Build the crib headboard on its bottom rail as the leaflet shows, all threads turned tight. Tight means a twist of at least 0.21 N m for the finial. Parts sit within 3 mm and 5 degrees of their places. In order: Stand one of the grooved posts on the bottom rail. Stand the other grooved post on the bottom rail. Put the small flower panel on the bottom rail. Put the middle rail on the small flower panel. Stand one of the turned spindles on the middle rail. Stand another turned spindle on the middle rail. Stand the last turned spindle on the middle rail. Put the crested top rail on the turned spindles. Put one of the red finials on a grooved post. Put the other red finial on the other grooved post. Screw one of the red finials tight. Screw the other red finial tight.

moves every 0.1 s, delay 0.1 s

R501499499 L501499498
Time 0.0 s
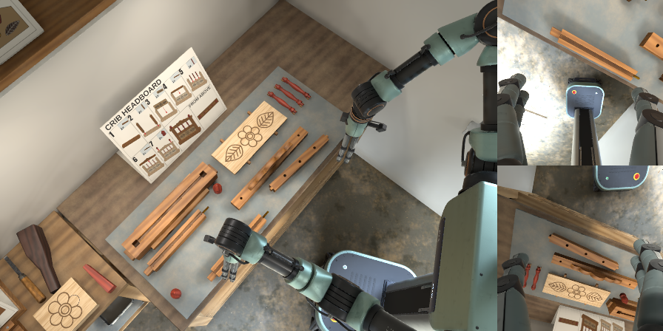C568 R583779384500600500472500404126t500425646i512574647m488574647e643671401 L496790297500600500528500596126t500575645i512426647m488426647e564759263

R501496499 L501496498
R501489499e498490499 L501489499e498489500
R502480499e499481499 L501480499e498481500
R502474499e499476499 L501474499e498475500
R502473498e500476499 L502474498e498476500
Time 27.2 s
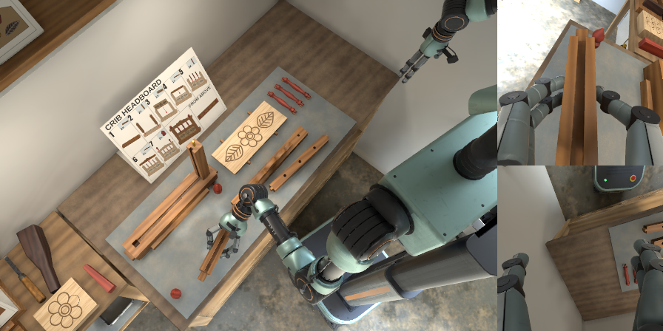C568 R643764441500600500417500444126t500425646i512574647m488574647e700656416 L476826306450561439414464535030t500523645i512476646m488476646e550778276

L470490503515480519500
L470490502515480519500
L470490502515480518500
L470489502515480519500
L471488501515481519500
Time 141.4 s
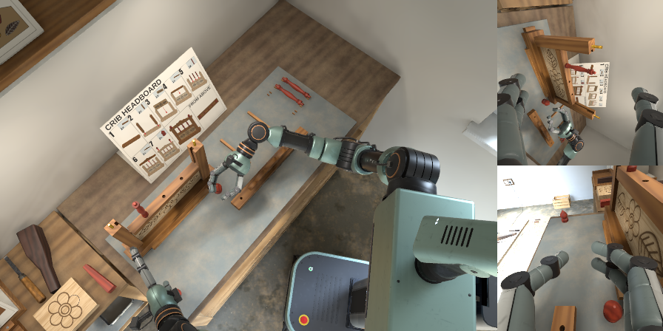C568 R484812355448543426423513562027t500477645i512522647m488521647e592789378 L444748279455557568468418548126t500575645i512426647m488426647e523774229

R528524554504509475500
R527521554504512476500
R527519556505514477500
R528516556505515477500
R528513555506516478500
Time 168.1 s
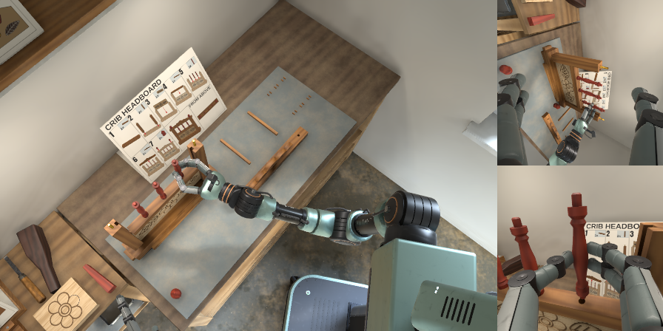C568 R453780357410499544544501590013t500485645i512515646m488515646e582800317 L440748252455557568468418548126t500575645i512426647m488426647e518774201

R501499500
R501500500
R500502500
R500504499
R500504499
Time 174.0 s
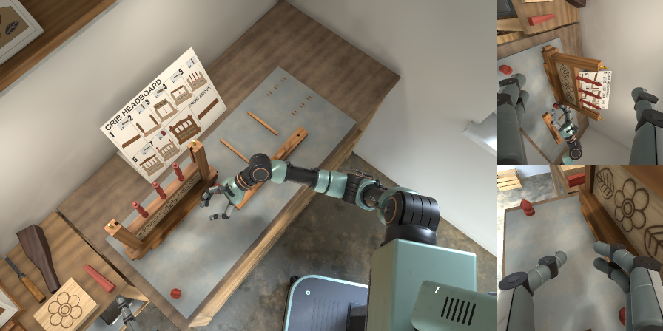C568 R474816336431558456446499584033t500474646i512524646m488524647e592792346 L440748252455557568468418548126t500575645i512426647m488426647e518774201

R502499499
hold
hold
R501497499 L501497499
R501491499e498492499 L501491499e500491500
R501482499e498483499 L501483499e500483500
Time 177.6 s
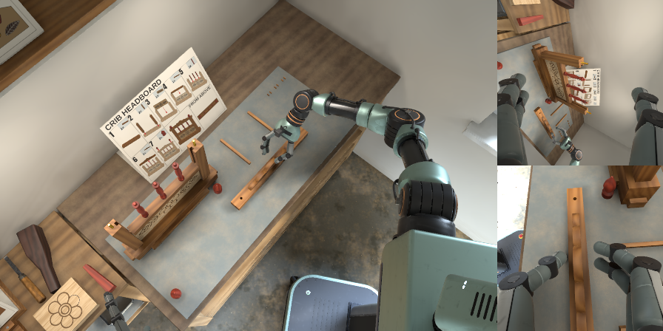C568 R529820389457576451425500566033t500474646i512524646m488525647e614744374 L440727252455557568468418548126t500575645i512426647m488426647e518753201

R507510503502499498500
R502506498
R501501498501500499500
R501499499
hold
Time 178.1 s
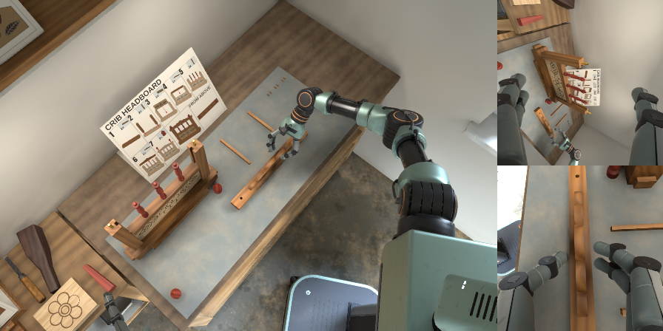C568 R532824391460579453424500565033t500474646i512524646m488525647e613745373 L439727252455558568468418548126t500575645i512426647m488426647e518753201

R501499498
R499503495
R496507492
R493512490
R492514488501501500500
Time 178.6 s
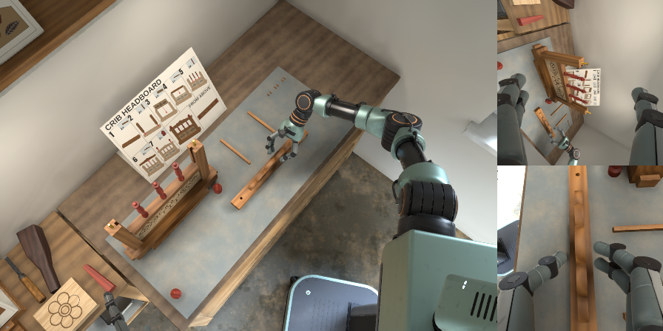C568 R530827389460579453424500565033t500474646i512524646m488525647e612749371 L440727252455557568468418548126t500575645i512426647m488426647e518753201

R492515488
R493514489
R495510492
R498505495
hold
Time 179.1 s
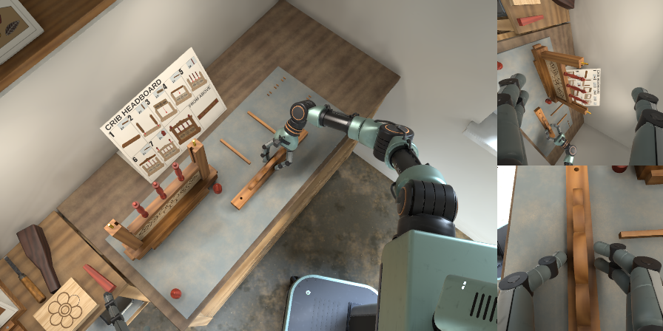C568 R527833385459579454425500566033t500474646i512524646m488525647e608754367 L440727252455558568468418548126t500575645i512426647m488426647e518753201

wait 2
Rt500505500i500495500m500495500
hold
Rt500505500m500495500
Rt500505500i500495500m500495500
Rt500505500i500495500m500495500
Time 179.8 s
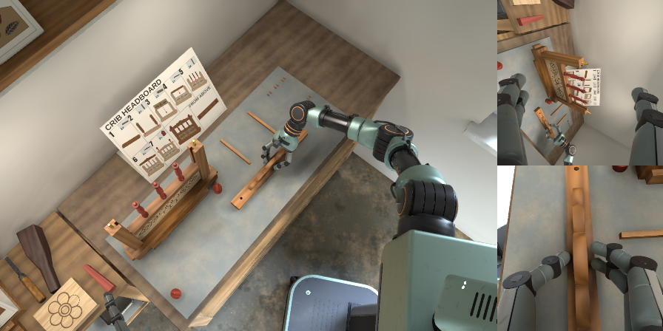C568 R527834385459579454425500566023t500479646i512520646m488520647e608754367 L440727252455557568468418548126t500575645i512426647m488426647e518753201

Rt500505500i500495500m500495500
Rt500505500i500495500m500495500
Rt500505500i500495500m500495500
Rt500501500i500499500m500499500
Rt500509496i500493497m500493497
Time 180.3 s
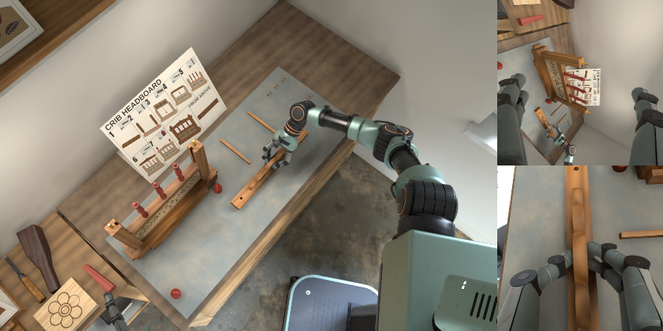C568 R527834385459579454425500566010t500487645i512514646m488514646e608754367 L440727252455558568468418548126t500575645i512426647m488426647e518753201

Rt500518491i500486494m500487494
Rt500524487i500481491m500481491
Ri500482492m500482492
Ri500482492
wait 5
R500498498
hold
hold
hold
R501490499
R500481498
R494472494499499500500
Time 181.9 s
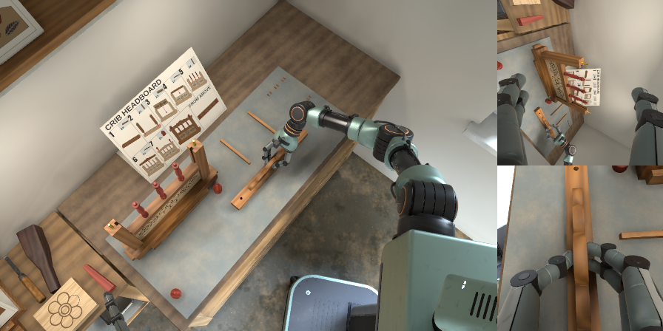C568 R527832384459579454425500566010t500487645i512514646m488514646e610753368 L439727252455558568468418548126t500575645i512426647m488426647e518753201

R486467488497498501500
R474464479495497501500
R465464471494497501500
R459464466494496500500
R457464466494495500500
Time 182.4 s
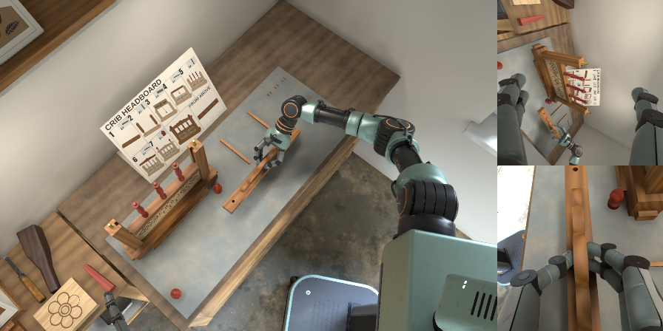C568 R515816375461575447422504563010t500487645i512514646m488514646e604753369 L440727252455558568468418548126t500575645i512426647m488426647e518753201

R457463467495495500500
R458462468496496500500
R459459468497496500500
R459457468498496499500
R460456469499497498500
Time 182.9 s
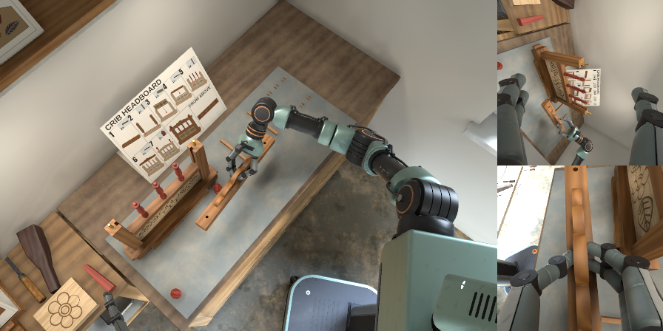C568 R492797359466571439417509556010t500487645i512514646m488514646e583758362 L440727252455558568468418548126t500575645i512426647m488426647e518753201

R462456470500498498500
R463454471501498498500
R463453472501499497500
R462451473502500497500
R463453476503501497500
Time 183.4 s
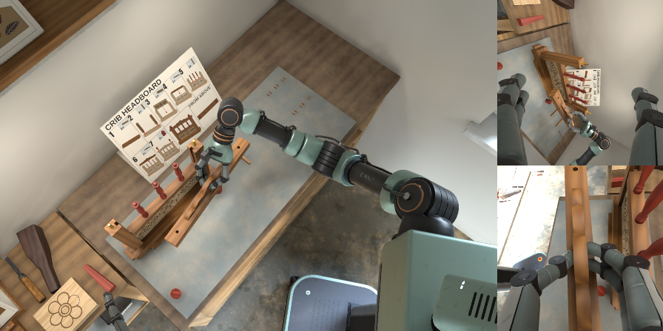C568 R472774344472573438416513553010t500487645i512514646m488514646e558753351 L439727252455558568468418548126t500575645i512426647m488426647e518753201

R461450481504503499500
R460452487504504500500
R459454496505506502500
R460461504506507504500
R464470512506507505500
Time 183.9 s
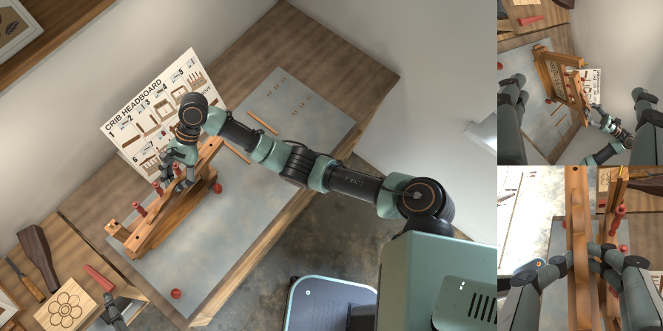C568 R451751338469578446420509559010t500487645i512514646m488514646e537734343 L439727252455557568468418548126t500575645i512426647m488426647e518753201

R472481515505506505500
R483495513504505504500
R492505508503503503500
R498506503
hold
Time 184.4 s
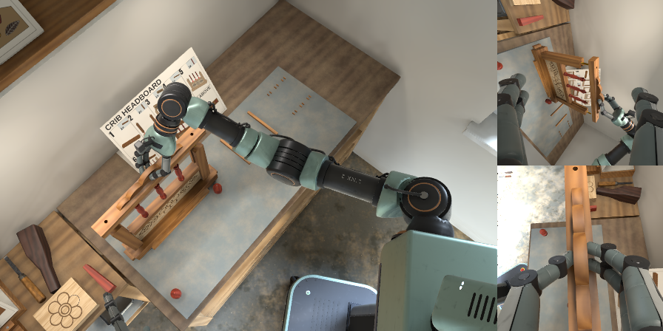C568 R439747344460579454425500566010t500487645i512514646m488514646e533726342 L439727252455557568468418548126t500575645i512426647m488426647e518753201

hold
hold
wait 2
R503498499
hold
R503498499
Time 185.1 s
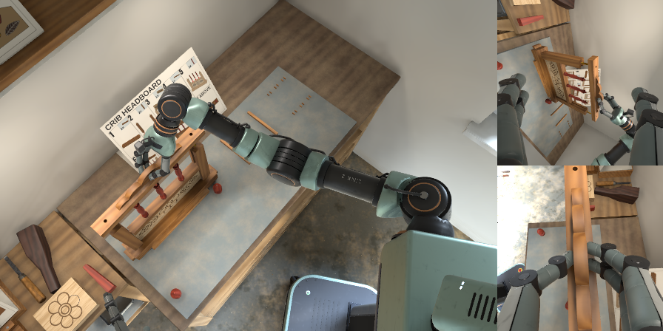C568 R439748344460579454425500566010t500487645i512514646m488514646e533727342 L439727252455557568468418548126t500575645i512426647m488426647e518753201

hold
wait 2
R503502497501501501500
R503505496501502502500
R502505496
R501501498501500501500
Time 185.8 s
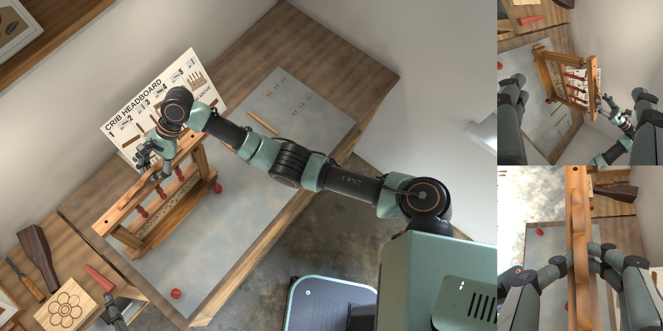C568 R439750343458579456426498567010t500487645i512514646m488514646e534730341 L439727252455557568468418548126t500575645i512426647m488426647e518753201

R502499499
hold
hold
hold
R502498499
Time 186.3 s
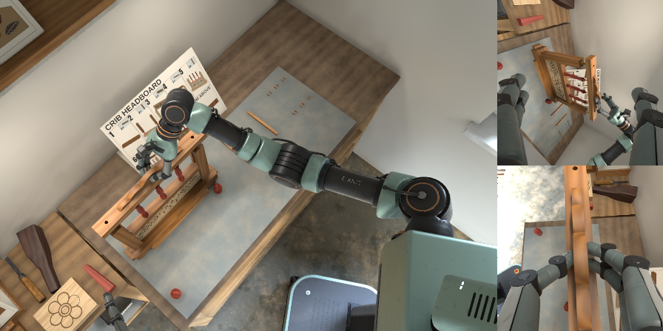C568 R439750343458579456426497567010t500487645i512514646m488514646e534731341 L439727252455557568468418548126t500575645i512426647m488426647e518753201

R502499499499500501500
hold
R502501499
R502502499
R502503499
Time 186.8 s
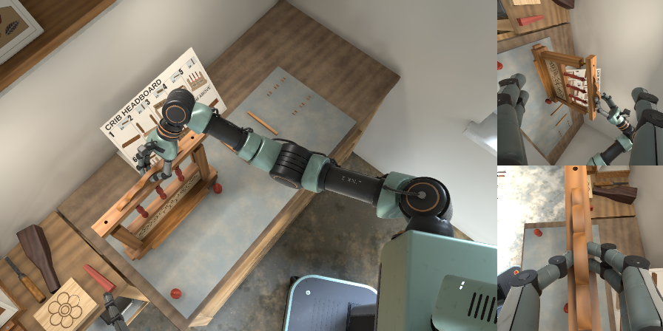C568 R439751343457579455426497567010t500487645i512514646m488514646e535731341 L439727252455557568468418548126t500575645i512426647m488426647e518753201

R502501499
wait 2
Rt500522489i500481491m500482492
R502498499
R502501499
R502503499
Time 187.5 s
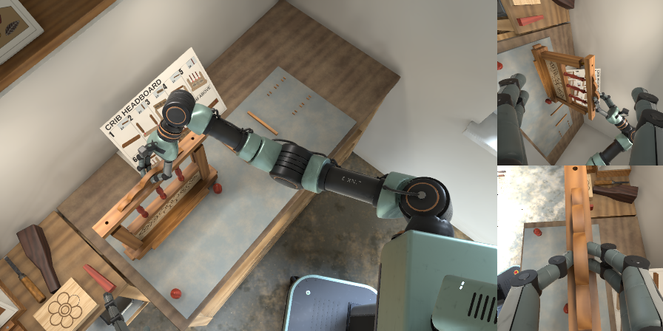C568 R439752343457579455426498567010t500487645i512514646m488514646e535732341 L439727252455557568468418548126t500575645i512426647m488426647e518753201

R502507499
R502509499
R502510499
R502508499
R502505499
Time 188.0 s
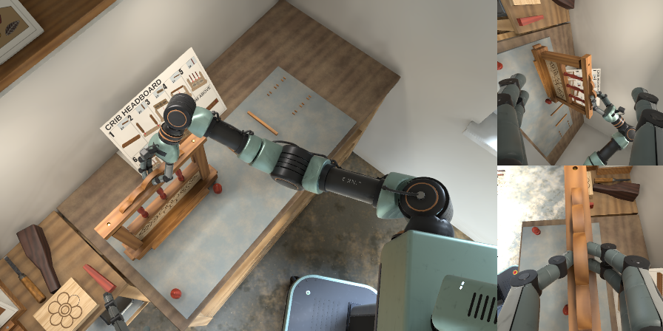C568 R439757343457578455426498567010t500487645i512514646m488514646e536734341 L439727252455557568468418548126t500575645i512426647m488426647e518753201

R502502498
hold
hold
hold
hold
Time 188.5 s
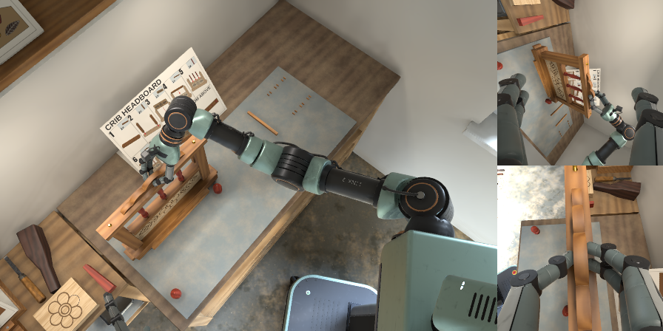C568 R439759343457578455426497567010t500486645i512514646m488514646e536734341 L440727252455557568468418548126t500575645i512426647m488426647e518753201

Rt500511495i500490496m500491496
Rt500499500i500499500m500499500
Rt500498500i500501500m500501500
Rt500498500i500503500m500503500
Rt500497500i500504500m500504500
Rt500493500i500507500m500507500
Rt500493500i500506500m500507500
Rm500504500
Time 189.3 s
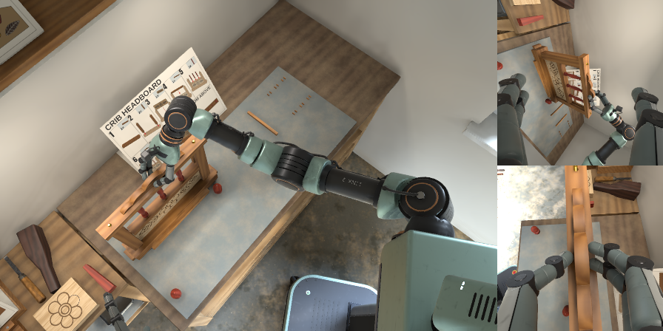C568 R439759343457578455426498567022t500480645i512520646m488520646e536734341 L439727252455557568468418548126t500575645i512426647m488426647e518753201

R503497500t500496500i500503500m500503500
R505492503t500495500i500505500m500504500
R508486505m500504500
R510478502503496502500
R510474496506491505500
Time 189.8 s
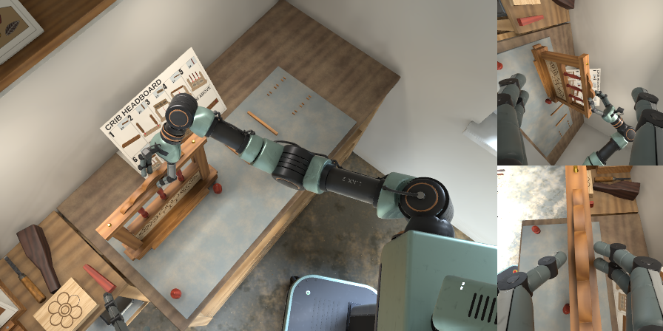C568 R441755345457579455425497567036t500473645i512526647m488526646e536734342 L439727252455557568468418548126t500575645i512426647m488426647e518753201

R506476484509484508500
R502483474512479510500
R501492468513477510500
R502500468514476510500
R504510471514475509500
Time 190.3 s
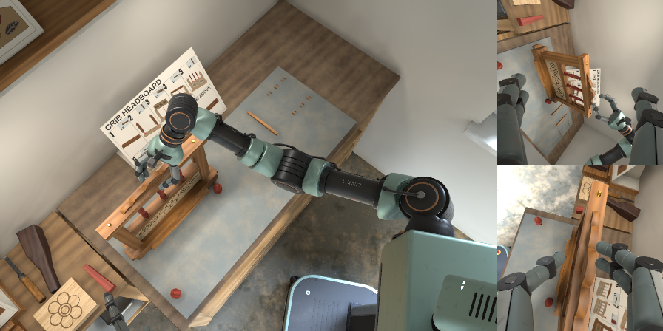C568 R442747334459580457411474537037t500472645i512527647m488527646e534736336 L440727252455557568468418548126t500575645i512426647m488426647e518753201

R507519475514475507500
R512532479514474504500
R517542484514474502500
R522551491513475499500
R525557497513476497500
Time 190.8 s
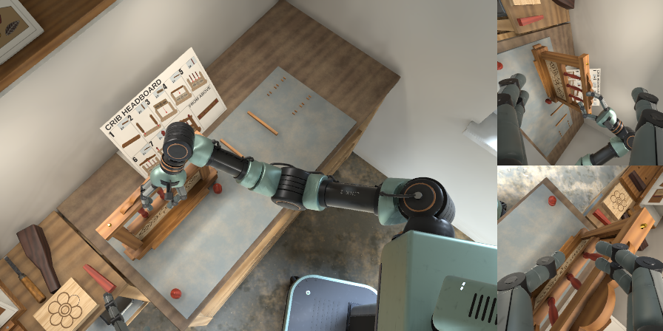C568 R448763324470587461408463486037t500472645i512527647m488527646e537745328 L440727252455557568468418548126t500575645i512426647m488426647e518753201

R528560502511476496500
R529557506510477496500
R531554512509477496500
R532553517509476496500
R531550524510475497500
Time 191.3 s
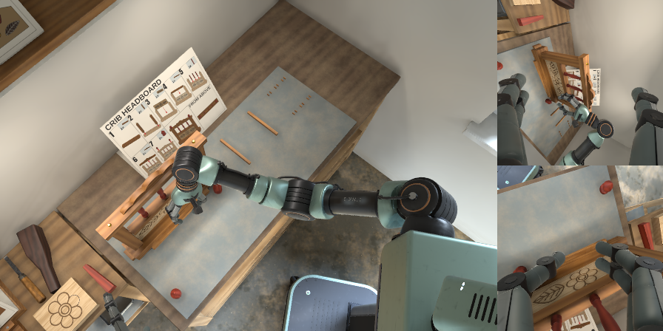C568 R462793327491595470422475443037t500472645i512527647m488527646e545755326 L440727251455557568468418548126t500575645i512426647m488426647e518753201

R528545529510474499500
R525539536510472501500
R520532540510472502500
R516525543510472503500
R512520543510474503500
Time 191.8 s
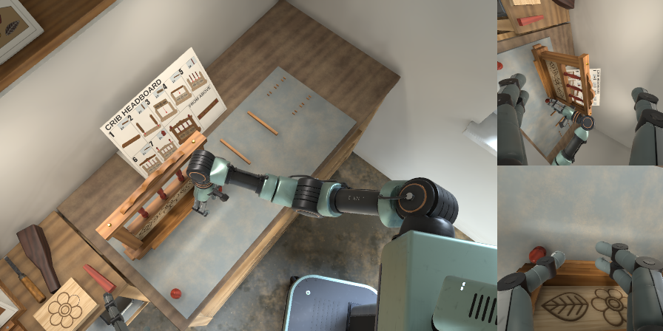C568 R475815345502599486457488410037t500472645i512527647m488527646e551760331 L440727252455557568468418548126t500575645i512426647m488426647e518753201

R508516538509478503500
R505514531507482502500
R503512520505489502500
R502511512503494501500
R502507504502497501500
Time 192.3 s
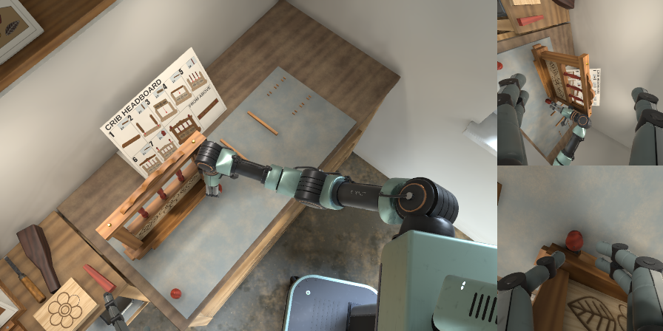C568 R477823361500600499488499401037t500472645i512527647m488527646e553759335 L440727252455557568468418548126t500575645i512426647m488426647e518753201

hold
hold
L502499499
R501500499
R501505500
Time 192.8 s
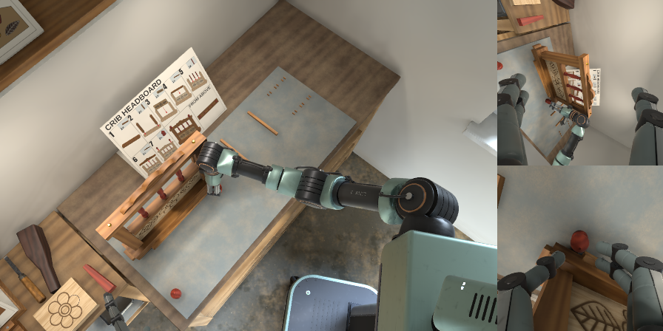C568 R477825362500600500489500401037t500472645i512527647m488527646e553759335 L440727252455557568468418548126t500575645i512426647m488426647e518753201

R501510500
R501515499
R501518499
R501519499
R501517499
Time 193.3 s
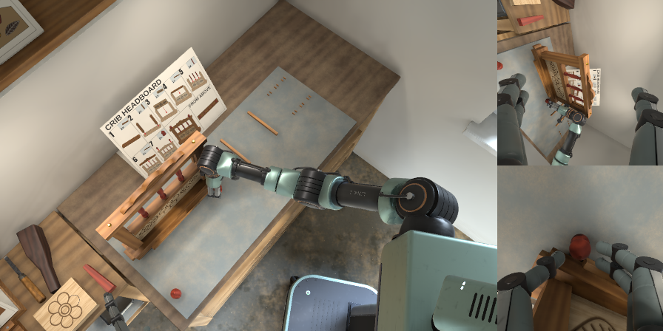C568 R477833362500600500489500401037t500472645i512527647m488527646e551758335 L440727252455557568468418548126t500575645i512426647m488426647e518753201

R501512499
R501506499
hold
hold
hold
R502499500t500504500i500495500m500495500
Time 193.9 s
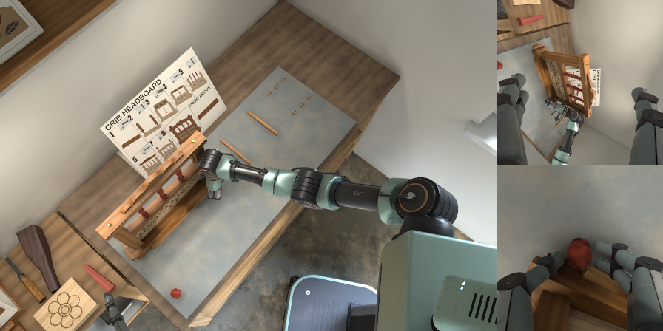C568 R477837362500600500489500401037t500472645i512527647m488527646e549757334 L440727252455557568468418548126t500575645i512426647m488426647e518753201

hold
Rt500504500i500495500
Rt500504500i500495500m500495500
Rt500504500i500495500m500495500
Rt500504500i500495500
Rt500504499i500497499
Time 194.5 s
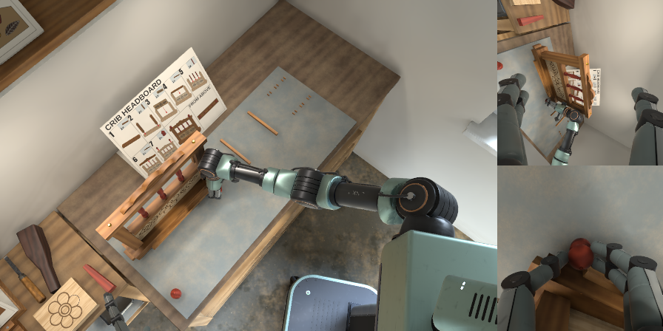C568 R477837362500600500489500401025t500477646i512520647m488520647e549757334 L440727252455557568468418548126t500575645i512426647m488426647e518753201

Rt500513495i500491496m500491496
Rt500522491i500484494m500484494
Rt500524489i500482493m500482493
Ri500482493
Ri500481493m500482493
hold
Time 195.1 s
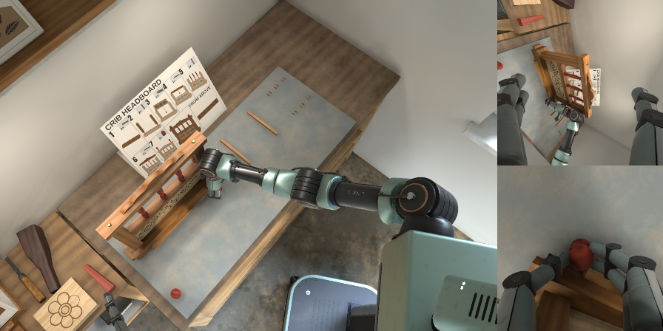C568 R477837362500600500489500401022t500480644i512519646m488519646e549757334 L440727252455557568468418548126t500575645i512426647m488426647e518753201

hold
R502490499
R502482497500501500500
R502479487496503501500
R502482474491506502500
R503490458485510503500
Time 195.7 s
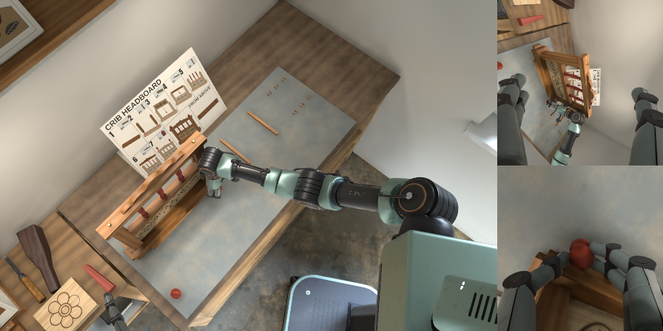C568 R477831359499600496486496401022t500480644i512519646m488519646e553760334 L440727252455557568468418548126t500575645i512426647m488426647e518753201

R504499447480514503500
R504501446477517503500
R502497453477519502500
R499491465477521500500
R496486477478522499500
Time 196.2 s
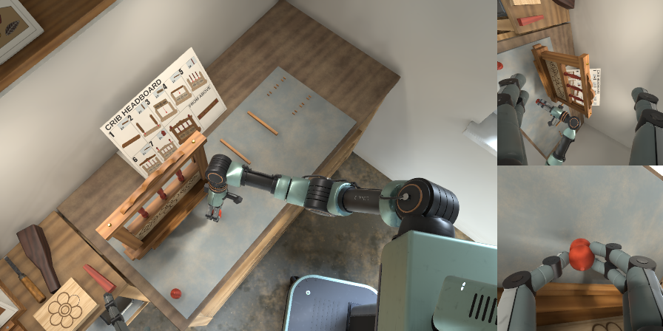C568 R478829334489592464461462416021t500480644i512519646m488519646e561767331 L440727251455557568468418548126t500575645i512426647m488426647e518753201

R494483487479523498500
R493483493480523498500
R493486495480522497500
R495489495480522496500
R496493495480521494500
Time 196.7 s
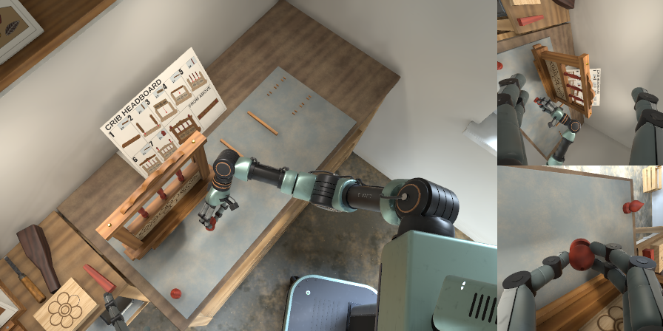C568 R474822328473575440432441457021t500480644i512519646m488519646e565767336 L440727252455557568468418548126t500575645i512426647m488426647e518753201

R498496495481519494500
R499498495484516495500
R500500496487513496500
R501500497491509497500
R502500497494507498500
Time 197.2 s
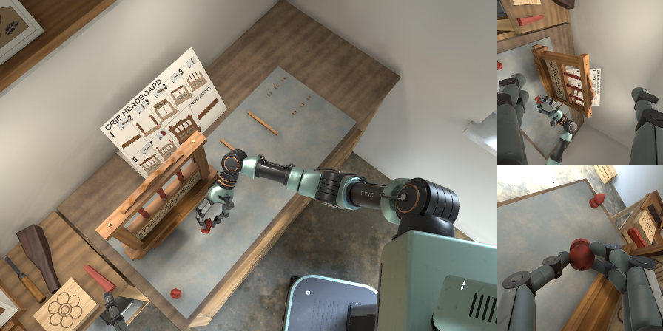C568 R472820325460560431419441496021t500480644i512519646m488519646e569768338 L440727252455557568468418548126t500575645i512426647m488426647e518753201

R501499498497504499500
hold
hold
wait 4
R500499499
hold
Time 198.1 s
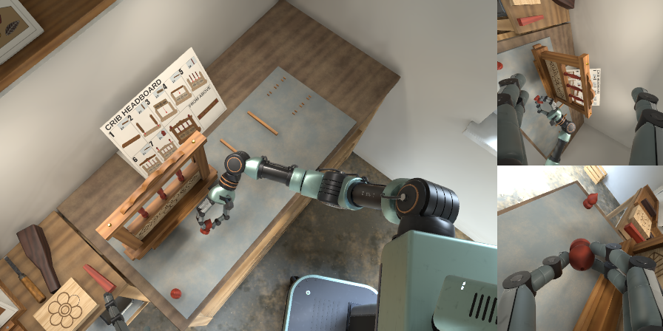C568 R472820325458558430418442502021t500480644i512519646m488519646e570769337 L440727252455557568468418548126t500575645i512426647m488426647e518753201

hold
hold
B501501497
B503502487
B506503472
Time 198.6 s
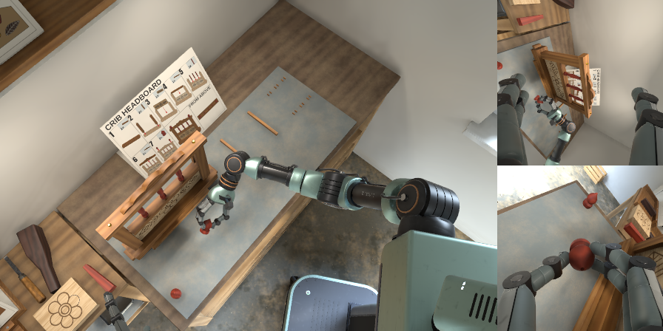C568 R473820326457558431418442503021t500480644i512519646m488519646e570769338 L439727254456557569469418548126t500575645i512426647m488426647e517753202

B509505457
B513507444
B515508434
R501499500 B516508427
B517508422
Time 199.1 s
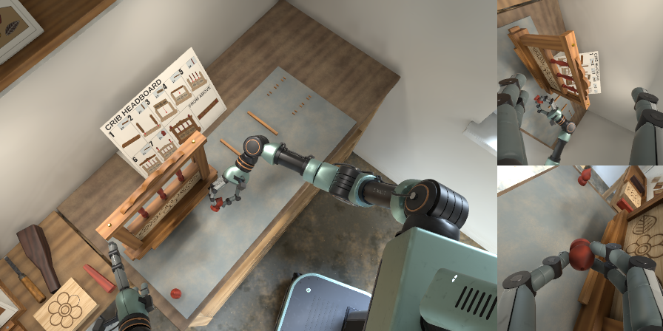C568 R484821350444558441421443520021t500480644i512519646m488519646e583769341 L437727286471557576479418553126t500575645i512426647m488426647e503753220

B517508424
B516508428
B515507435
B513506443
B510505457
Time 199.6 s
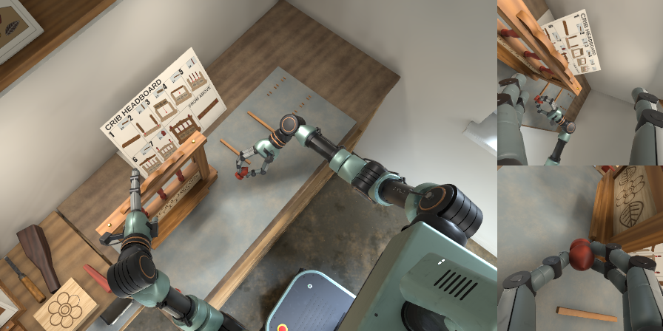C568 R506820376431558457428442539021t500480644i512519646m488519646e598769343 L444727324490558581493418557126t500575645i512426647m488426647e491753244

B506503472
B502501487
hold
hold
hold
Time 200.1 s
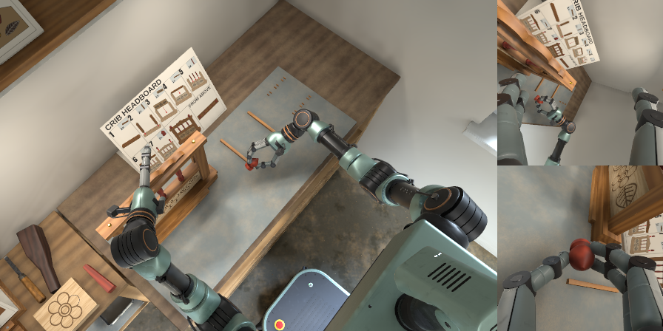C568 R511820380428558460430442542021t500480644i512519646m488519646e602769342 L447727332495557582496418557126t500575645i512426647m488426647e489753250

hold
hold
hold
hold
hold
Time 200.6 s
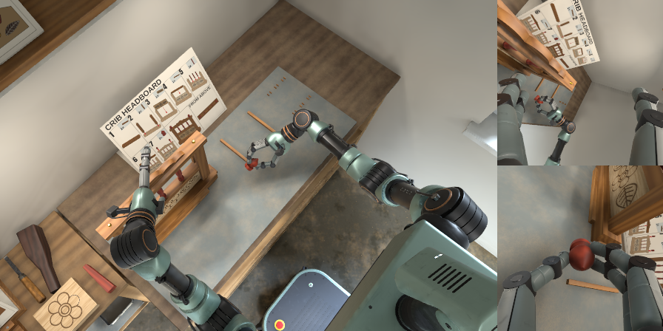C568 R511821380429558460430442542021t500480644i512519646m488519646e602769342 L446727332495557582496418557126t500575645i512426647m488426647e489753250

hold
hold
L500506496499500500500t500492500i500508500m500508500
L499514492498499500500t500488500i500512500m500512500
L499525487496498500500t500489500i500511500m500511500
